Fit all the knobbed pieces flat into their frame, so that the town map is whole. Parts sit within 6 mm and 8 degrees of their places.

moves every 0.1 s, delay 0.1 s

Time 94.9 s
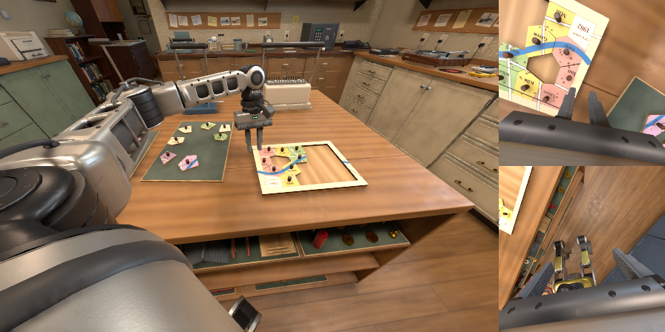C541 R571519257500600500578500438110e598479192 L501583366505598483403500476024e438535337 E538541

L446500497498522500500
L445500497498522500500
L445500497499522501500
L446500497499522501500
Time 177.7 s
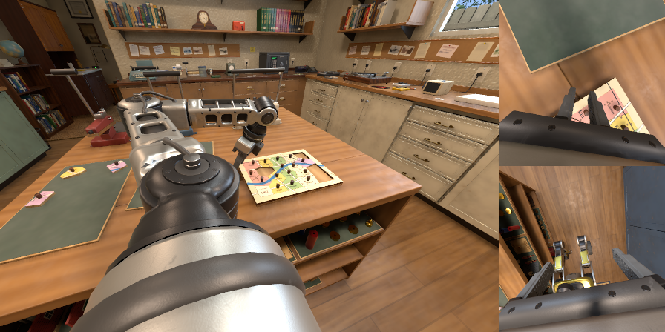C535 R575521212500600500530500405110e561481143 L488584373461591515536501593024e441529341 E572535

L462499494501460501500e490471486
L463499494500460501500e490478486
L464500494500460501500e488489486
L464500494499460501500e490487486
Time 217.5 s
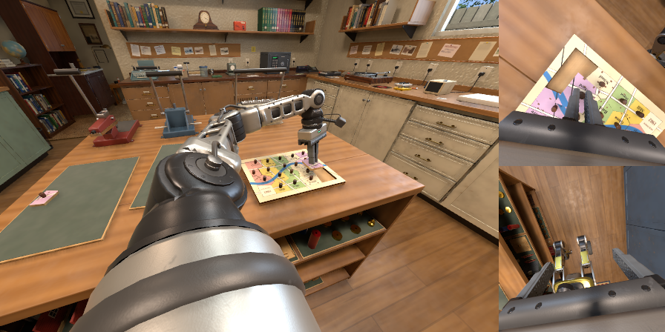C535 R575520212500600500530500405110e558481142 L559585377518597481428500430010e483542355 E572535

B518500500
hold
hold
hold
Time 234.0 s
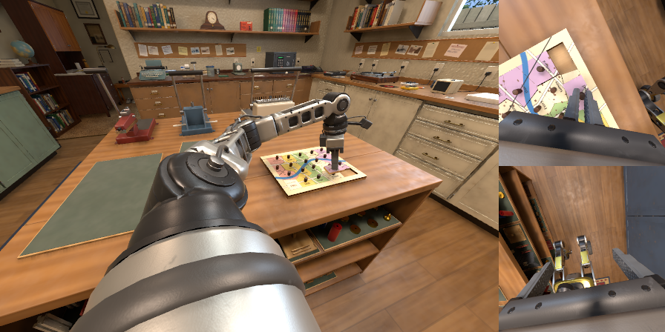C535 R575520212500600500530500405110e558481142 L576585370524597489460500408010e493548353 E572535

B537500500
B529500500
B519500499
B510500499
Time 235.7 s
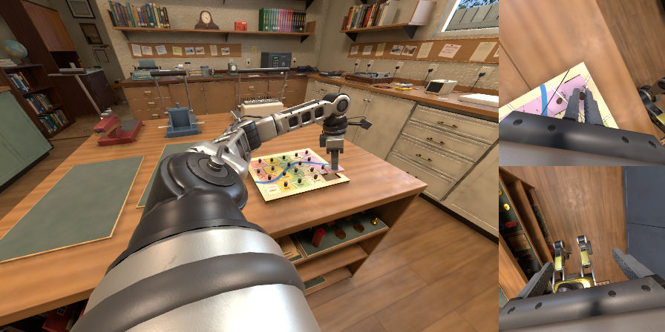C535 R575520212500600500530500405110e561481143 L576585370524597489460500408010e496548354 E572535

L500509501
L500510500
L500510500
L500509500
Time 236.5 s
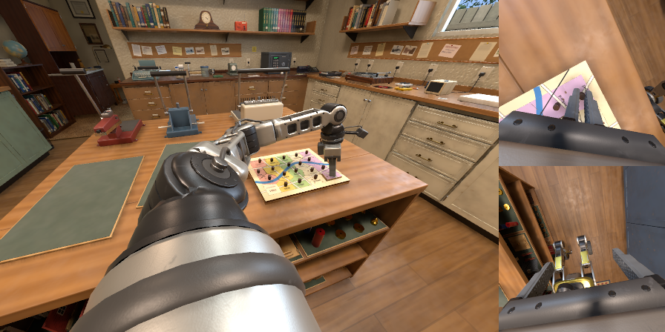C535 R575520212500600500530500405110e561481143 L576593370524597489461500408010e495550354 E572535

L500504500
L500503500
L500502500
hold
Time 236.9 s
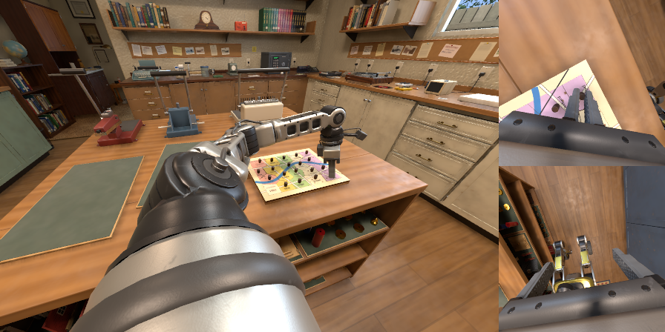C535 R575520212500600500530500405110e561481143 L576594370524597490461500408010e495551353 E572535

hold
L501500500500499499514
hold
L500500500500500500500
hold
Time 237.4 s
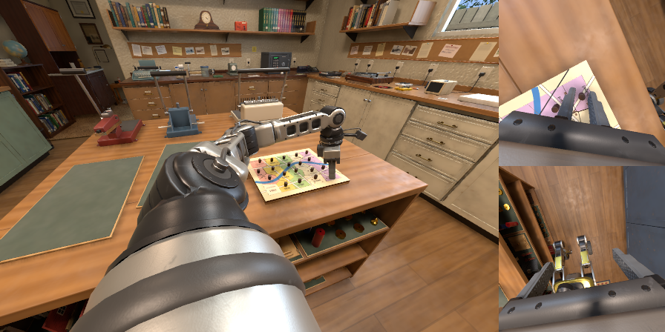C535 R575520212500600500530500405110e561481143 L576594370524596490461500408024e495551353 E572535

L500498500
L500494500
L500488499
L500482497500501500500
L501480492500503501500
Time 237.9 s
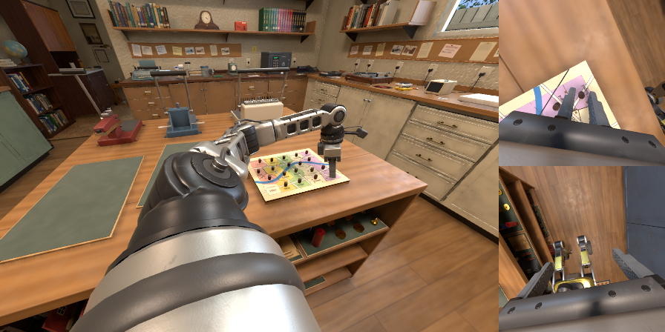C535 R575520212500600500530500405110e561481143 L576591370524596490461500408024e495550354 E572535

L501480486501506503500
L502484479502509505540
L503491472503511505540
L504489468504513505540
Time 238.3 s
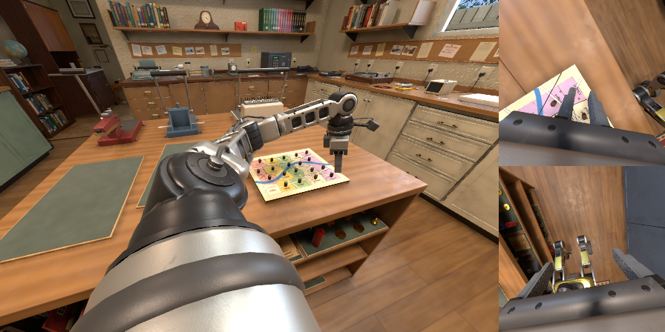C535 R575520212500600500530500405110e561481143 L577583364520598489453500411035e498548354 E572535

L503477467504514506540
L503468465504514506534e522486497
L504466465504514506500e520475498
L504469468504513505500e519475497
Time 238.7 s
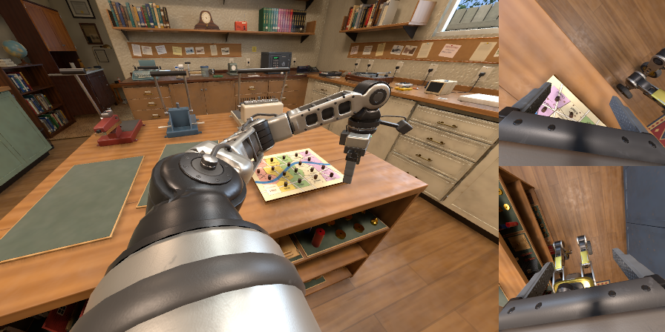C535 R575520212500600500530500405110e561481143 L578574349509599493436500423109e506546352 E572535

L503475472504512504500e518476496
Re500500499 L502485478503510504500e512482496
L501494484502507503500e509490497
L502499489501504501500e504494499
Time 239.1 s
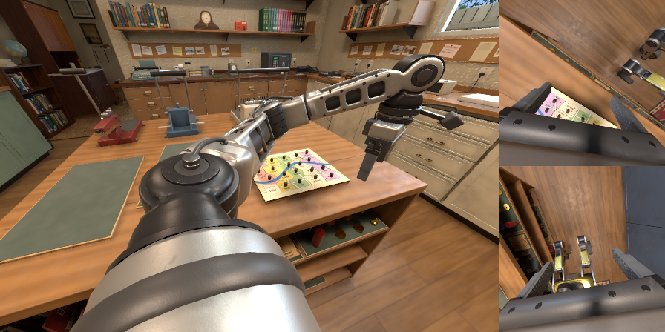C535 R575520212500600500530500405110e561481143 L579563337502600498423500436109e513535351 E572535

L501500494501502500500e502495500
Le501497500
hold
L500500500
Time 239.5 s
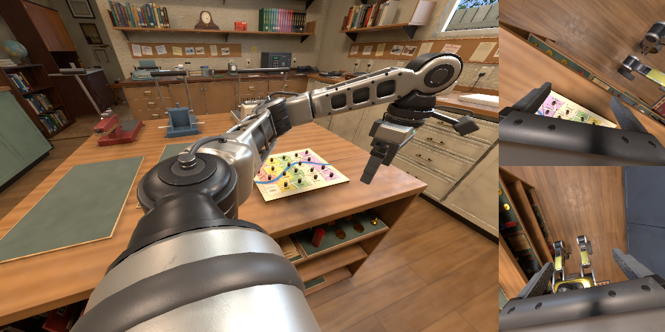C535 R575520212500600500530500405110e561481143 L580563333500600500421500439109e514534350 E572535

hold
hold
hold
hold
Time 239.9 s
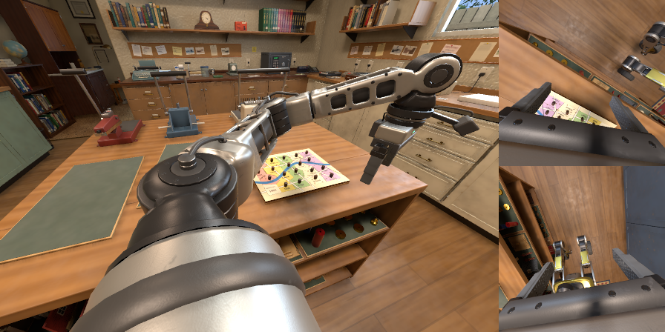C535 R575521212500600500530500405110e561481143 L580563333500600500421500439109e514534350 E572535

hold
hold
hold
hold
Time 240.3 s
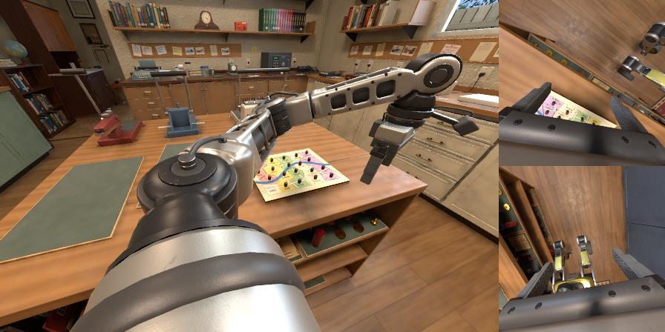C535 R575521212500600500530500405110e561481143 L580563333501600500421500439109e514534350 E572535

done
